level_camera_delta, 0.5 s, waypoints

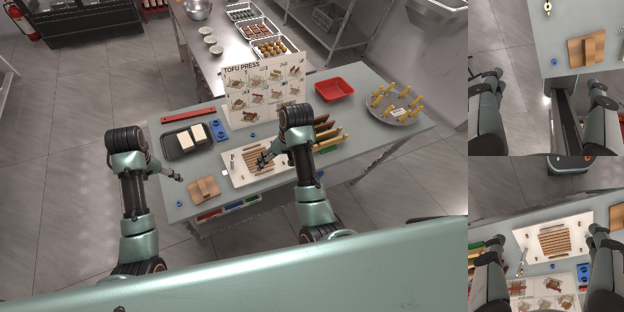R 160 634 368, 0 100 0, -99 0 -17, 126, tips 0 -75 146, 12 74 147, -12 74 147. L -260 632 289, 0 100 0, 99 0 17, 126, tips 0 75 145, 12 -74 147, -12 -74 147. Base. Camera 1622, 0 85 53, 100 0 0

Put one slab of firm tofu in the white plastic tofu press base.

R499501503500500500500 L498502503500500500500 B551510625
